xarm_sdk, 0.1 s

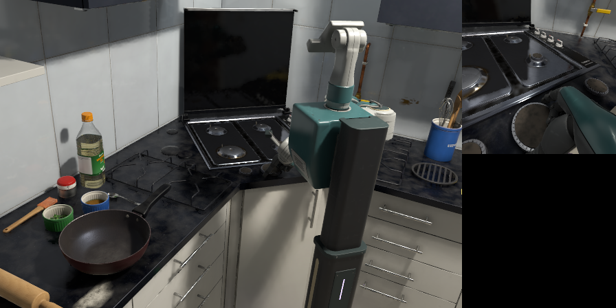R 400 23 911, 38 32 -87, 64 -77 -1, 72, tips 15 -12 123, 15 106 123, 6 44 74, -10 40 66, -22 40 59. Base. Camera -1022 697 1751, 85 -29 -45, -30 -95 6
arm.set_servo_cartesian([400.3, 23.4, 911.1, -179.5, -29.7, 39.3])
arm.set_gripper_position(638)
arm.move_thumb(15.3, -12.4, 122.8)
arm.move_index(15.4, 105.7, 123.5)
arm.move_middle(6.4, 43.7, 74.0)
arm.move_ring(-9.9, 40.1, 65.9)
arm.move_little(-21.6, 39.5, 59.3)
base.move(0.0, 0.0, 0.0)

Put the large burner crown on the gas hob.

arm.set_servo_cartesian([400.0, 23.6, 912.5, -179.5, -29.7, 39.3])
arm.set_gripper_position(514)
arm.move_thumb(15.3, -2.4, 124.8)
arm.move_index(15.4, 94.7, 125.5)
arm.move_middle(6.4, 43.5, 73.6)
arm.move_ring(-10.0, 40.1, 65.7)
arm.move_little(-21.5, 39.5, 59.3)
